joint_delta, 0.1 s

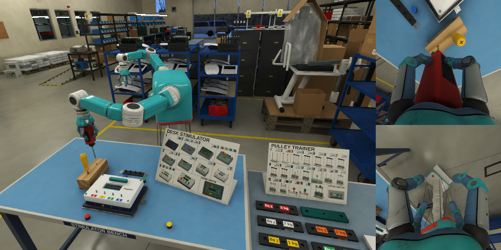R joints 110 93 -93 119 -66 90 45, 360 -360 321, -1 0 -100, -100 -1 1, 72, tips 0 -43 123, 43 0 123, 0 43 123, -43 0 123. L joints 66 75 -49 91 -87 101 107, 475 417 259, 1 -1 -100, 23 97 -1, 35, tips 0 24 121, 24 0 121, 0 -25 122, -24 0 122. Torso joints 553. Base. Camera 82 1439 800, -12 -88 -45, -99 15 -2

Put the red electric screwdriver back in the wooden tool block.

R500501500500500500499499t500500499i500500499m500501500r500500500 L487467488498481476473485t500470481i460503469m498540471r542503465 B500500500
